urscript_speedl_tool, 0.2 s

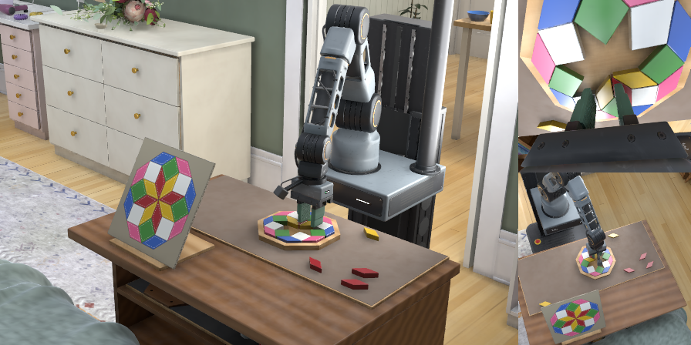R 139 819 1783, -1 100 -1, -73 0 68, 31. Camera 861, 0 36 93, 100 -1 0

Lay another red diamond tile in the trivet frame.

speedl(in_tool([0.013, -0.033, -0.061, 0.02, -0.03, 0.11]), a=5)
rq_move(155)
